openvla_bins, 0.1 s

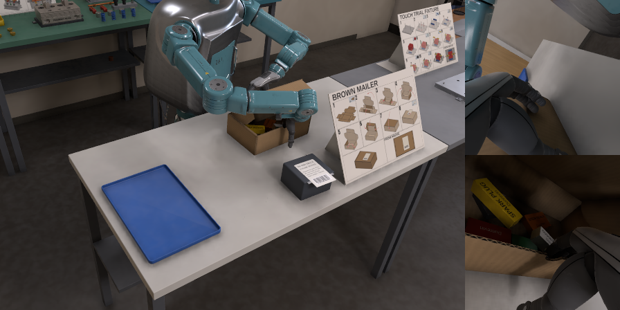R 199 -62 1552, -5 83 56, -7 -56 82, 66, tips 15 6 125, 21 87 125, 4 88 125. L 90 -189 1657, -14 94 31, 83 -6 55, 73, tips 15 -3 124, 21 -91 125, 4 -91 125. Base. Camera 905, 6 -80 -60

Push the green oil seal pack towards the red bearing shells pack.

128 128 128 128 128 128 177 128 128 128 128 128 128 128 128 128 128 128 128 128 128 128 193 128 128 128 128 128 128 128 128 128 128 128 128
